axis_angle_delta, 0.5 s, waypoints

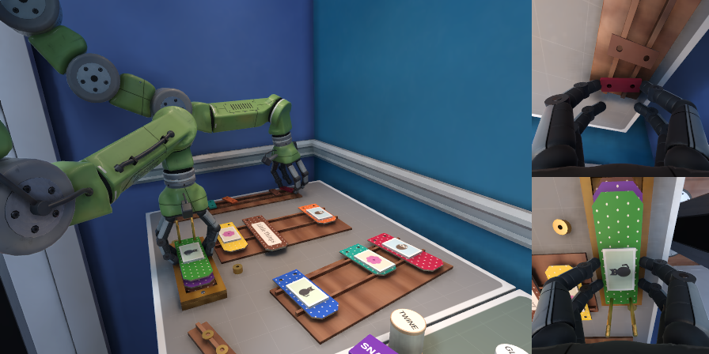R 272 -29 36, 0 0 -100, -99 16 0, 53, tips 18 -35 147, 18 34 146, -18 34 147, -18 -35 147. L 679 192 28, 21 4 -98, -16 99 0, 52, tips 18 34 147, 18 -34 146, -18 -30 146, -18 30 146. Base. Camera 127 -638 386, 46 83 -31, 87 -50 -5

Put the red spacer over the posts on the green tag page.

right position: 0.0 0.0 0.0; gripper: 6.3; thumb: 0.0 -0.6 0.0; index: 0.0 0.6 0.0; middle: 0.0 0.6 0.0; ring: 0.0 -0.5 0.0
left position: -2.8 -1.5 2.9; rotation: 0.00 -0.02 -1.00 7.8; gripper: 3.9; thumb: 0.0 -0.3 0.0; index: 0.0 0.2 0.0; middle: 0.0 -0.1 0.0; ring: 0.0 0.1 0.0
base: 0.0 0.0 0.0
